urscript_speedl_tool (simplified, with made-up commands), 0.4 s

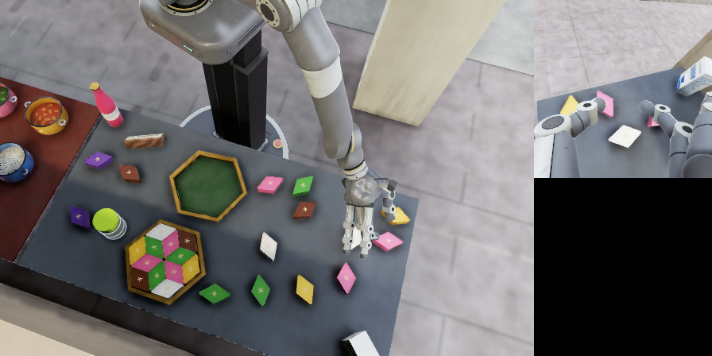R 333 1070 332, 48 66 -57, -66 -16 -73, 55, tips 0 -40 175, 30 124 158, 0 38 178, -30 124 158. Camera 2034, 1 92 40, 100 -2 0

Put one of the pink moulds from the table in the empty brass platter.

speedl(in_tool([-0.057, -0.100, 0.170, 0.11, -0.05, -0.11]), a=5)
rq_move(162)
set_thumb([0.000, 0.000, 0.000])
set_index([0.000, 0.000, 0.000])
set_middle([0.000, 0.000, 0.000])
set_ring([0.000, 0.000, 0.000])
